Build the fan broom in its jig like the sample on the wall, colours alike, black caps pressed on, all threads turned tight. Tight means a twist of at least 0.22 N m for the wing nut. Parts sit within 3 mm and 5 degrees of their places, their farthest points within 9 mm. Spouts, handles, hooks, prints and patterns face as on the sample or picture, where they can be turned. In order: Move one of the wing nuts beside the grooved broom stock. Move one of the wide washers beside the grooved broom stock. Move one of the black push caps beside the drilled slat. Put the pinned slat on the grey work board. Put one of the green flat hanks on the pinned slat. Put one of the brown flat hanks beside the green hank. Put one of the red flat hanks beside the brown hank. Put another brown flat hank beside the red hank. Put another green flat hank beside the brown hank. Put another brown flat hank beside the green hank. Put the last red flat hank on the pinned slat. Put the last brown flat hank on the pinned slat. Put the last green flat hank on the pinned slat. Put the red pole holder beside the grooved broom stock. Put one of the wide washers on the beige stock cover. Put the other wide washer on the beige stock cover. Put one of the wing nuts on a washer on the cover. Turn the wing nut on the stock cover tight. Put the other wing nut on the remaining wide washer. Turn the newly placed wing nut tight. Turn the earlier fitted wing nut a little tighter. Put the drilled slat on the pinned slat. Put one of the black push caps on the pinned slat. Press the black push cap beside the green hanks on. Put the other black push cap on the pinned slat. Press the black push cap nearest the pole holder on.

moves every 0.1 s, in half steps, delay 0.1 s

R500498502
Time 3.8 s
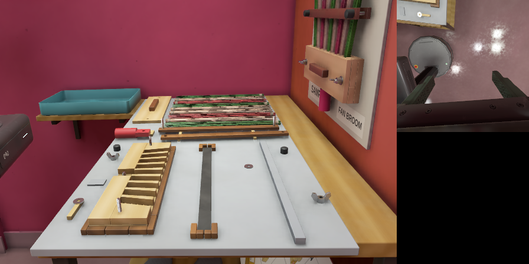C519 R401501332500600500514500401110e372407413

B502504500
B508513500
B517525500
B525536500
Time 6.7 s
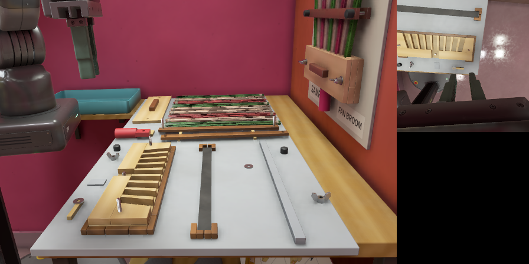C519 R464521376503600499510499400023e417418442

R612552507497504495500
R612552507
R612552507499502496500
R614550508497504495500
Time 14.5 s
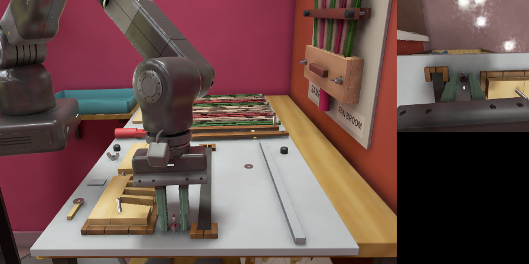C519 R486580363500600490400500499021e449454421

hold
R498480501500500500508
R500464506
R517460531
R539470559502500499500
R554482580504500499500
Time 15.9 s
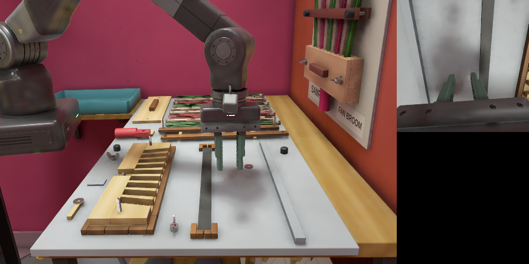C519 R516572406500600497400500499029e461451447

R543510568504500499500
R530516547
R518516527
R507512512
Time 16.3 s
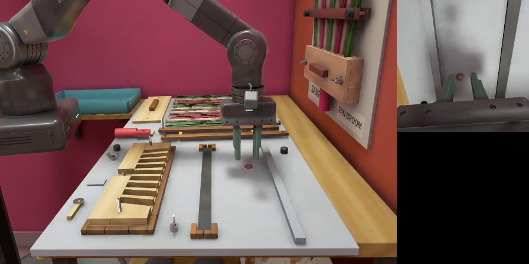C519 R525575418500600499400500499029e466454453

hold
R498498501
hold
R498498501
R497508503
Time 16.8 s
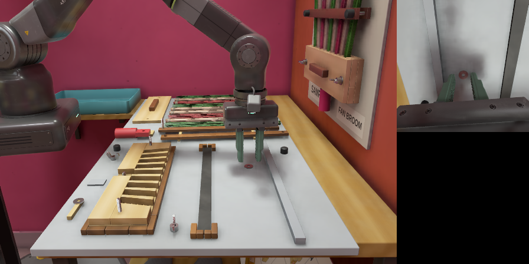C519 R525576419500600499400500499029e466455453

R495518503
R497518503
R498512501
R498510501
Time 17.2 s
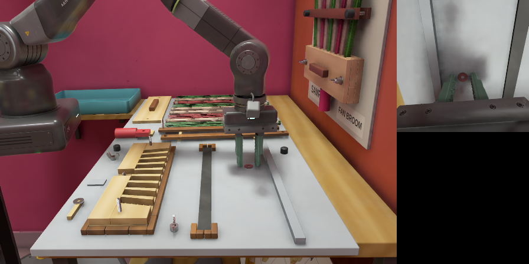C519 R525580419500600499400500499029e467457453

R498508501
hold
R498506501
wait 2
R498506501500500500471
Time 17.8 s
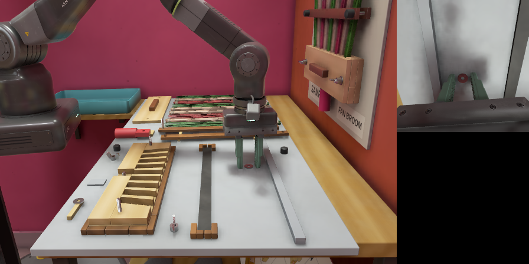C519 R525581419500600500400500499029e467457453

hold
hold
hold
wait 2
R498500501
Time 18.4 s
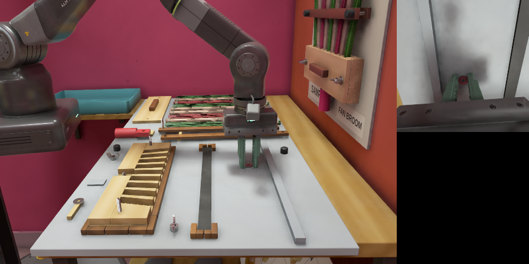C519 R525581419500600500400500499018e467457453

R498490501
R487480509
R467472523
R447474538
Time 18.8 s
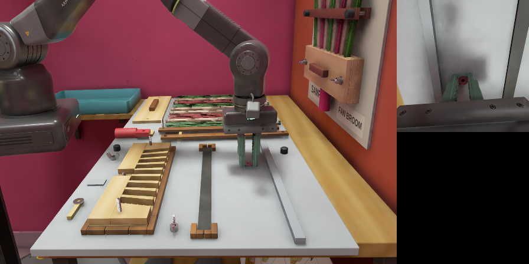C519 R523579420500600500400500499018e465453454

R432482549
R424492555
R422496557
R422498557
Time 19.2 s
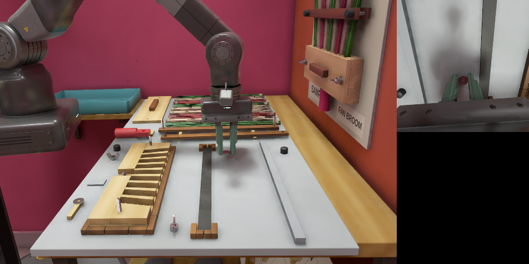C519 R509576431500600499400500499018e459443460

R422498557
R429500552
R440504543
R455510532
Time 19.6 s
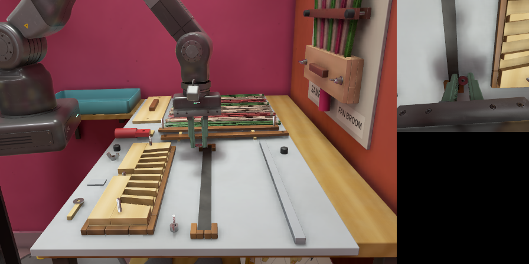C519 R494576442500600499400500499018e454436466

R470514519
R485512511
R493506504
hold
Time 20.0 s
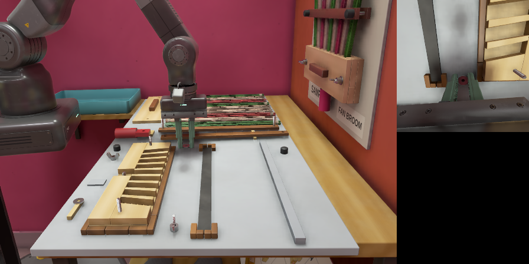C519 R489578446500600499400500499018e454436467

hold
hold
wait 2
R500500500
hold
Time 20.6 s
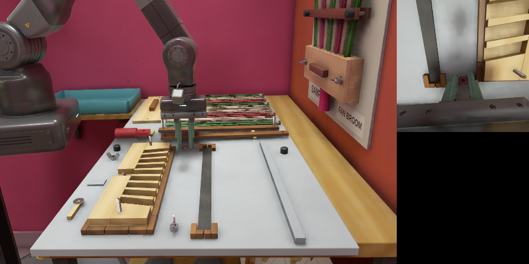C519 R489579446500600500400500499018e454437467

hold
hold
R498504500
R498510500
R498510500
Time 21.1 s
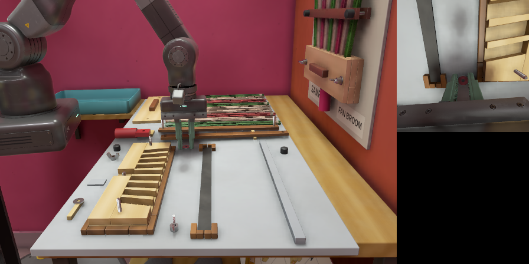C519 R489579446500600500400500499018e455437467

R498506501
R498502501
hold
hold
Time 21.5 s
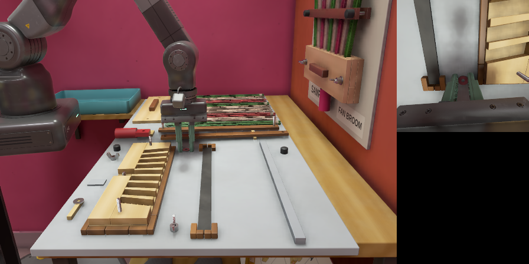C519 R489581446500600500400500499018e456438467

R498500501500498500510
R498500501500498500509
R498500500500500500500
R502500500
R500494500
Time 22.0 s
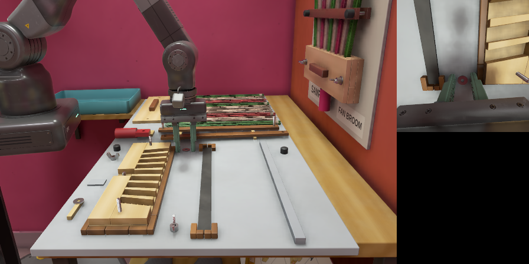C519 R489581446500600500400500498028e456438467

R498482501
R511468499
R532456496
R560458492
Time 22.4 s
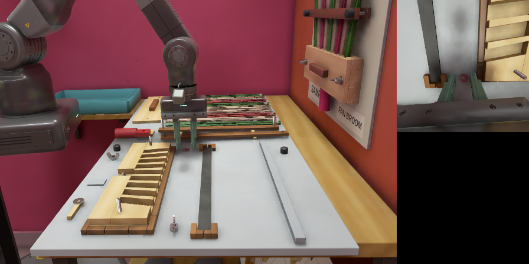C519 R491576445500600500400500498027e453435467

R583470488
R598484486
R603494485
R603498485
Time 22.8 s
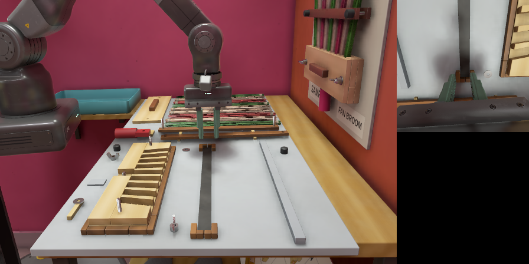C519 R509571442500600500400500499027e458441466

R603498485
R602498486
R600500486
R594502486
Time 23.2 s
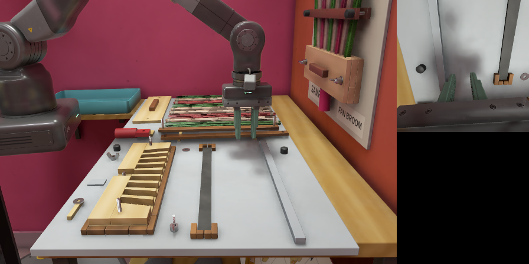C519 R532571439499600500400499499027e468453465

R581504487
R562508491
R540512496
R521510499
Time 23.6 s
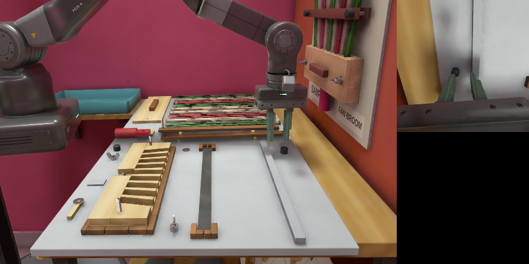C519 R548573436499600500400499498027e474466464

R508504500
hold
hold
hold
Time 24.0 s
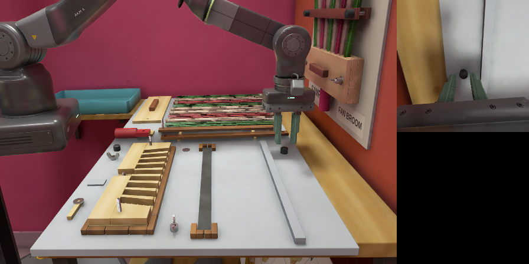C519 R550574436500600500400500498027e475467464

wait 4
R495510505
R495522505
R497526505
R500520502
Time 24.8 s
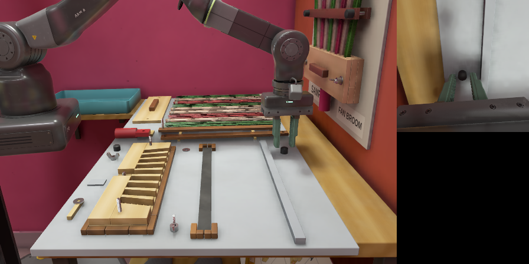C519 R550578436500600500400500498027e476469464

R498512501
hold
hold
hold
R500498502500500500473
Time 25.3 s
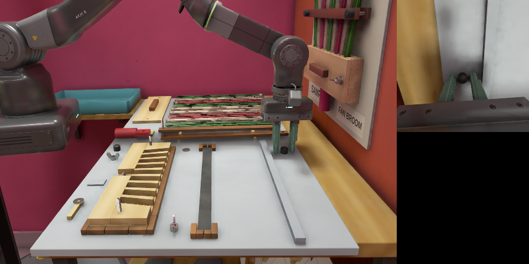C519 R549579437500600500400500498027e476470464

hold
R498498501
hold
hold
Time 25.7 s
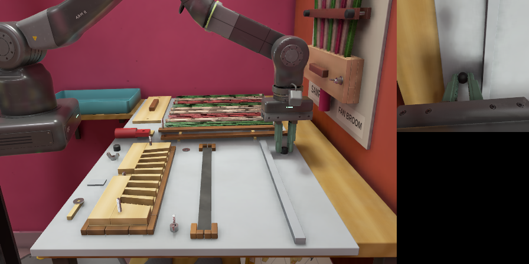C519 R550579437500600500400500498017e476470464

hold
R498488500
R498470501
R482460506
R456466518
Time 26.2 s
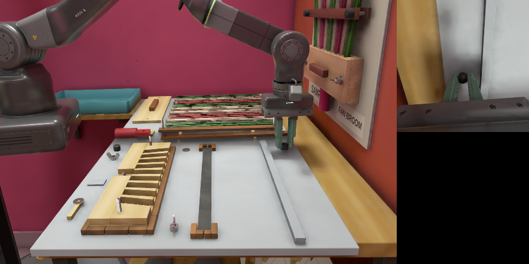C519 R548575437500600500400500498017e475466464

R432476526
R416486532
R407496532
R407502532
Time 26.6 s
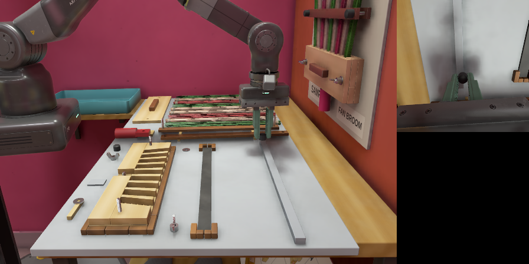C519 R532572443500600500400500498017e467451467

R418508531
R432514526
R450520518
R471522509
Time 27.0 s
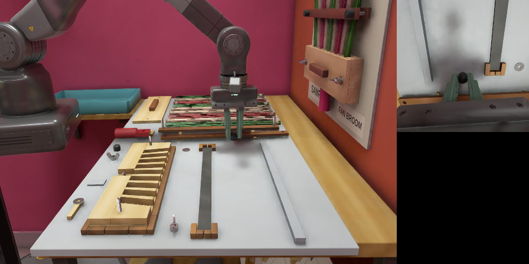C519 R517575449500600500400500498017e462445470

R486516505
R493508502
hold
hold
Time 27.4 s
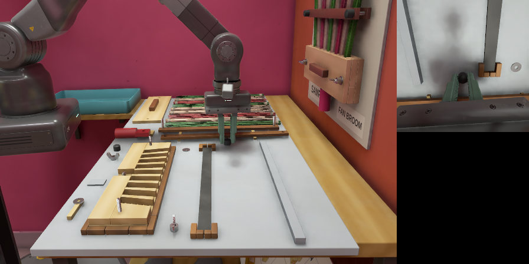C519 R516577449500600500400500499017e463446470

hold
R500504500
R500508500
R500510500
R498506500
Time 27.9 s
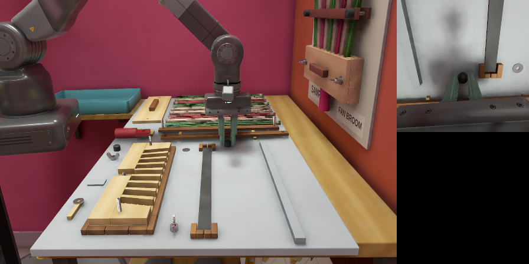C519 R516579449500600500400500498017e463447470

hold
hold
R500498502
hold
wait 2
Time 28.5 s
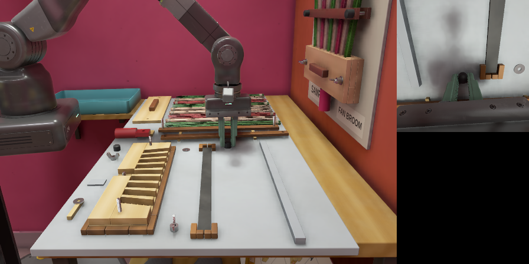C519 R516579449500600500400500499017e464447470

R498498500500500498510
R498498500500500498508
hold
hold
hold
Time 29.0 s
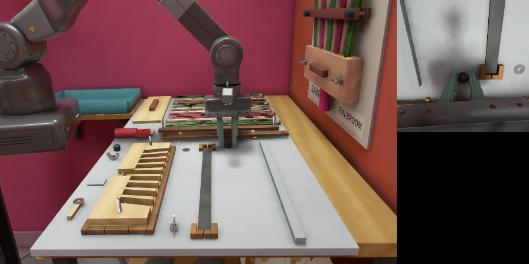C519 R516579449500600500400500498025e464447470

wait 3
R498484501500500500506
R497468503500496500500
R496460516500480500500
R493464529500460500500
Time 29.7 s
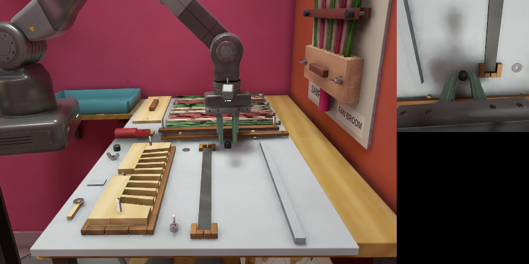C519 R516575449501600500400501496030e461443471

R492474541500442500500
R490486547500430500500
R491494551500426500500
R491498551500426500500
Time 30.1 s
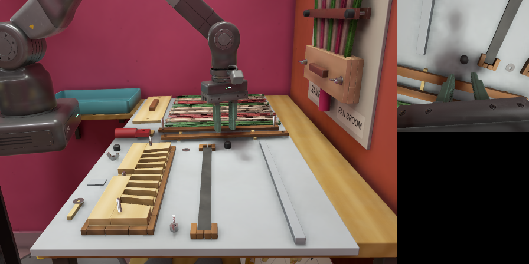C519 R515571458501600500412501453031e458440477

R491498551500424500500
R491498551500424500500
R490500549500428500500
R491502545500432500500
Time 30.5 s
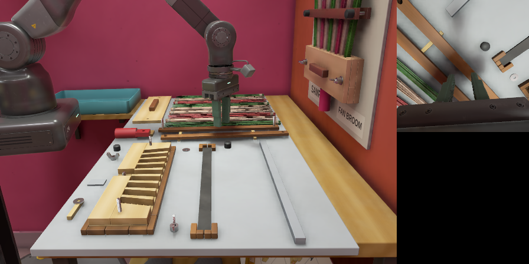C519 R513571469500600500450500413031e457439483

R492504539500442500500
R494506532500454500500
R495510521500466500500
R496512516500478500500
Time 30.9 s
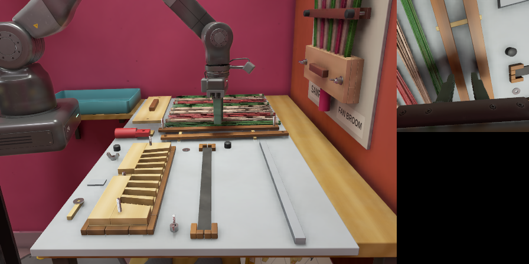C519 R512572477500600500488500401031e457439487

R498508508500490500500
hold
hold
hold
hold
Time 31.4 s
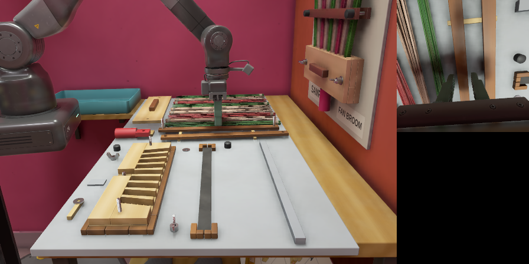C519 R512574478500600500495500400031e458440488

hold
R499500498
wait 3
R498508501
R499518504
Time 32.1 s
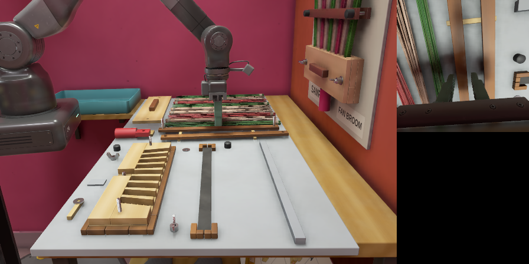C519 R512574478500600500495500400031e458441488

R499522504
R500518502
R498510500
hold
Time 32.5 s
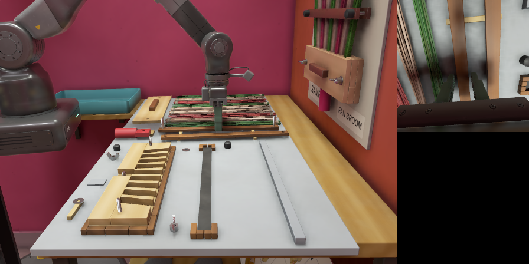C519 R512579479500600500495500400031e460443488

hold
R498498500500500500469
hold
hold
hold
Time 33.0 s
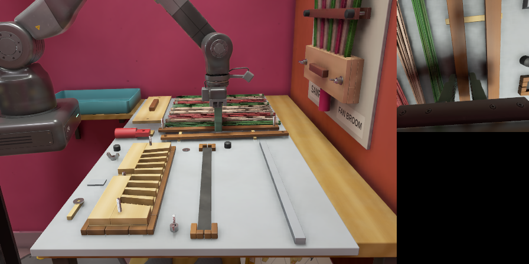C519 R512578479500600500495500400021e460443488

R498496500
R498486500
R497476495500502500500
R494470474500516500500
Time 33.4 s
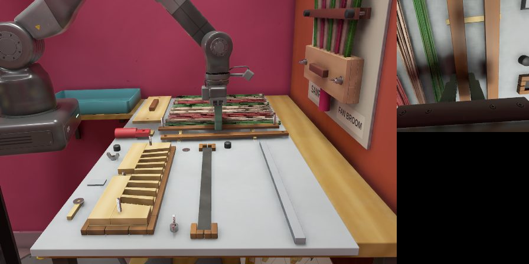C519 R512576478500600500494500400021e459442488

R491468446500532500500
R486476416500548500500
R483486397500560500500
R483494388500568500500
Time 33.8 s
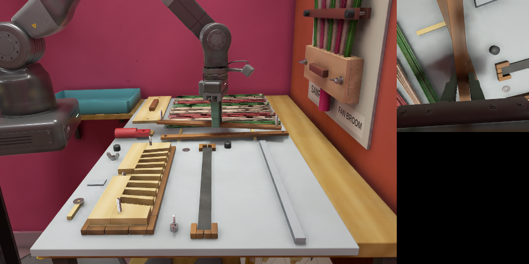C519 R509571462500600500462500408021e457438478

R481498386498568500500
R481498386498568500500
R481498388500568500500
R483498388500566500500
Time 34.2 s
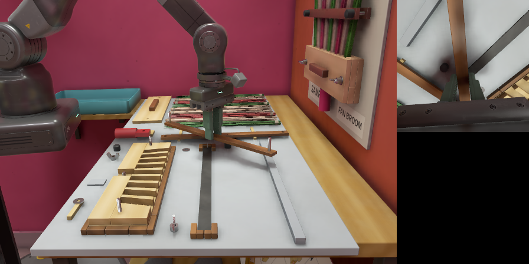C519 R506571438500600500421500438021e456439463

R483498388498566500500
R484498393498564500500
R484502401498560500500
R486504416500550500500
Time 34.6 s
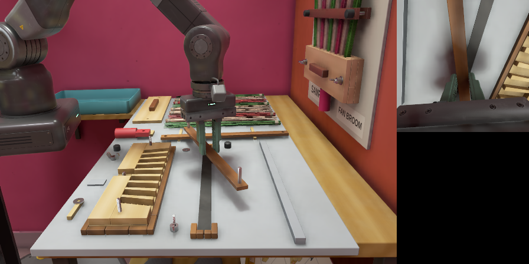C519 R502572415500600500402500481021e454441450

R488506433500540500500
R491508454498528500500
R495512472498518500500
R497506487
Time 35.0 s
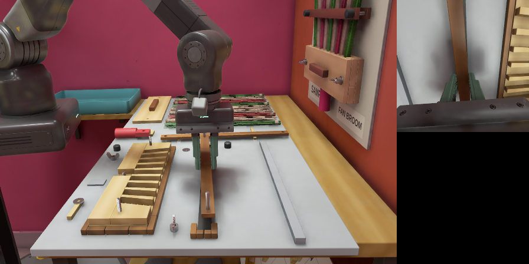C519 R500574403500600500400500504021e454445443

hold
hold
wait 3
R497498503
R499498504
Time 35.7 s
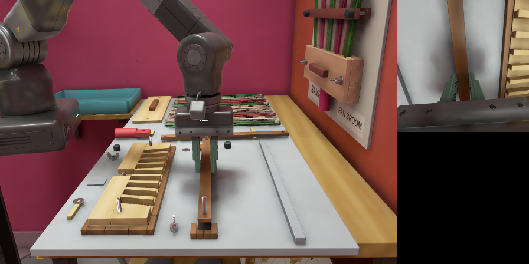C519 R500574403500600500400500505021e455445442

hold
hold
hold
R495504505503502511500
R494510509505502522500
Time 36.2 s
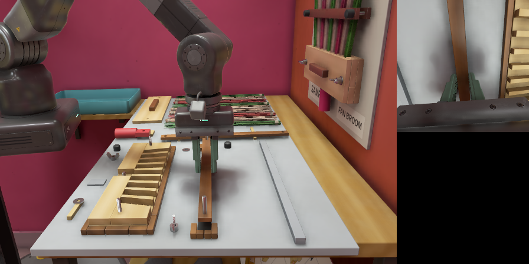C519 R500574403499600500400499505021e455446442

R496514509505500522500
R497510503503500513500
R497504497500500506500
R497500495
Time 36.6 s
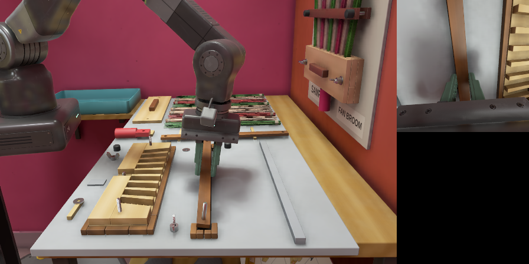C519 R500577404486599503401486505021e459451442

R497502497498500500500
R498504500496500499500
R501502502
R506500501
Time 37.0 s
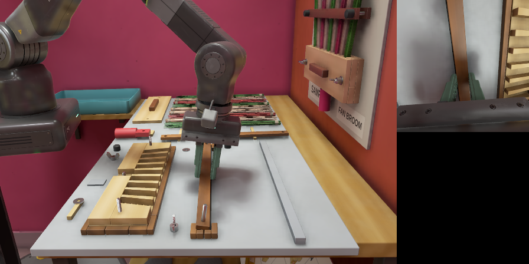C519 R500578403486599501401486505021e460451442

R504500501500500490500
R500502502499500481500
R499504504499500479500
R497506503500500484500
